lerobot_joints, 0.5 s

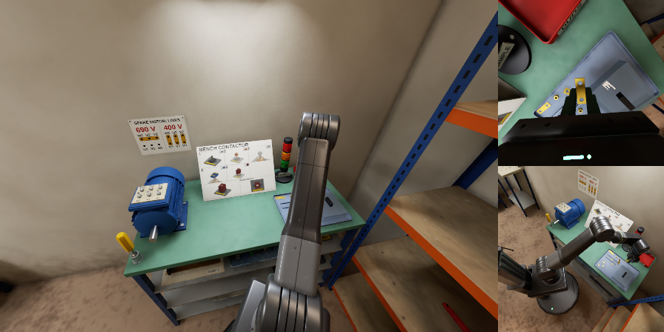R joints -5 59 57 0 64 12, 711 -8 103, 1 0 -100, -12 -99 0, 17. Torso joints 482. Base. Camera -86 33 739, 75 31 -59, 38 -93 0
{"j1.pos": -5.1, "j2.pos": 58.6, "j3.pos": 57.0, "j4.pos": -0.2, "j5.pos": 64.0, "j6.pos": 11.9, "grip.pos": 15, "t1.pos": 482.0, "forward.pos": 0.0, "left.pos": 0.0, "turn_left.pos": 0.0}

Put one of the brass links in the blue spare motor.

{"j1.pos": -16.4, "j2.pos": 46.5, "j3.pos": 71.0, "j4.pos": -0.3, "j5.pos": 62.6, "j6.pos": 17.5, "grip.pos": 8, "t1.pos": 482.0, "forward.pos": 0.0, "left.pos": -0.1, "turn_left.pos": 0.0}
